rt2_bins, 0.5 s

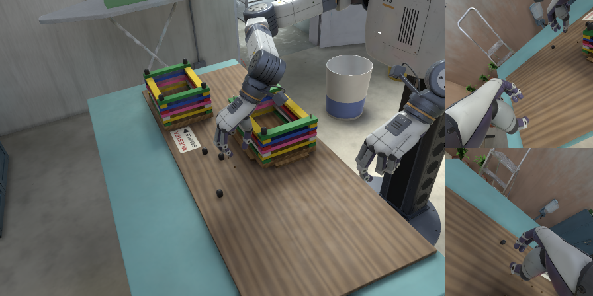R 666 6 137, -1 0 -100, 100 -10 -1, 29, tips 15 24 124, 24 68 125, 7 69 125, -9 40 65, -21 39 59. L 480 299 188, 0 0 -100, -99 11 0, 40, tips 15 -19 124, 24 -74 125, 6 -74 126, -10 -40 66, -21 -39 59. Base. Camera 999 694 756, -31 -72 -63, -88 46 -10

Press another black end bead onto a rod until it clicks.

0 175 137 83 128 128 128 177 128 128 128 128 128 128 128 128 128 128 128 128 128 128 128 128 128 128 128 128 128 148 128 128 128 128 128 128 128 128 128 128 128 128 128 128 128 128 128 128
